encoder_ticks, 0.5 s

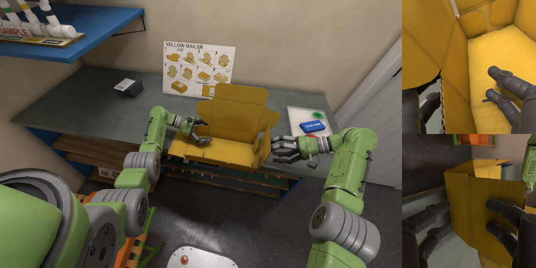R joints 22 5 73 20 114 -145 -37, 544 -176 902, 2 82 -57, 2 57 82, 47, tips 18 -32 147, 18 31 147, -18 32 147, -18 -32 147. L joints 15 32 21 32 110 -120 10, 629 102 840, 9 -94 -34, -94 4 -35, 50, tips 18 33 147, 18 -34 147, -18 -33 147, -18 33 147. Torso joints 622. Base. Head 14 50. Camera 107 18 1464, 62 16 -77, 24 -97 0
2296,2106,2873,2281,3342,394,1631,47,18,-32,147,18,31,147,-18,32,147,-18,-32,147,2218,2408,2285,2414,3300,686,2166,50,18,33,147,18,-34,147,-18,-33,147,-18,33,147,622,0,0,2048,2206,2616

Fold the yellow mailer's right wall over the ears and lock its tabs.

2217,2121,2819,2335,3255,495,1600,50,18,-32,147,18,33,147,-18,32,147,-18,-32,147,2218,2409,2276,2411,3295,688,2152,35,18,33,147,18,-29,146,-18,-32,147,-18,44,148,621,0,0,2048,2205,2615
